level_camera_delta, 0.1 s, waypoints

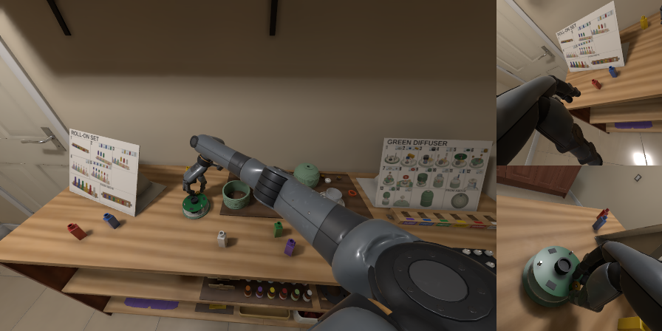R -224 550 516, 0 100 -1, -91 0 -42, 19, tips 16 29 124, 25 65 125, 6 64 125, -13 40 66. L -548 320 72, -1 100 -1, 43 -1 -90, 96, tips 17 13 122, 29 -106 123, 6 -107 125, -18 -107 121. Base. Head -25 38. Camera 611, 0 62 79, 100 0 0

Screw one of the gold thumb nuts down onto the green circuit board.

R502500500500501500500t500501500i500500500m500500500r500500499 L500501500501500499500 B500500500 E501500
